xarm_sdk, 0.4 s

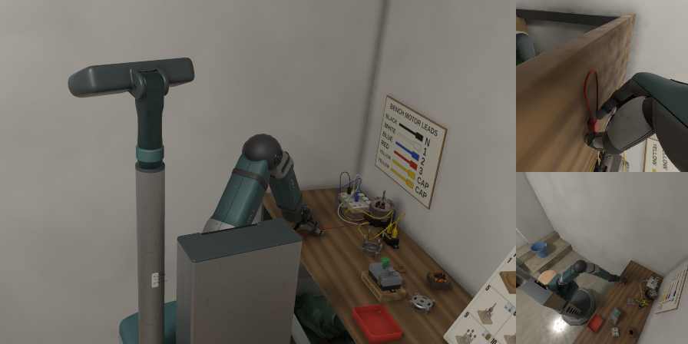R 409 -548 15, -14 -77 -63, 99 -15 -4, 13, tips 15 27 124, 15 66 125, 6 43 75. Base. Camera -945 426 943, 81 -43 -40, -44 -89 7
arm.set_servo_cartesian([408.9, -548.0, 14.6, -176.7, 51.0, 84.0])
arm.set_gripper_position(115)
arm.move_thumb(14.8, 26.7, 124.1)
arm.move_index(15.4, 66.0, 125.4)
arm.move_middle(5.9, 43.4, 74.6)
base.move(0.0, 0.0, 0.0)

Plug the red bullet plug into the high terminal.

arm.set_servo_cartesian([408.8, -548.0, 12.0, -176.7, 51.0, 84.0])
arm.set_gripper_position(53)
arm.move_thumb(15.3, 31.6, 123.8)
arm.move_index(16.0, 60.6, 124.3)
arm.move_middle(5.8, 43.3, 73.6)
